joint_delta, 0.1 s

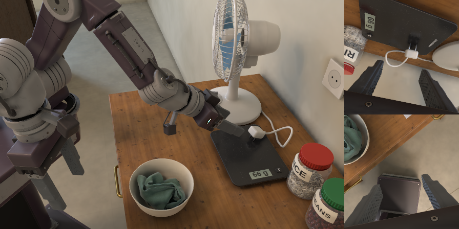R joints -29 4 105 -1 63 9, 360 -28 213, 13 5 -99, 35 -94 0, 71. L joints 5 26 113 -86 35 -59, 527 377 147, 46 61 -64, -80 60 0, 64. Torso joints 572. Camera 729 -243 711, -40 65 -65, 85 53 0

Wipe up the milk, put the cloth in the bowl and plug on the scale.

done
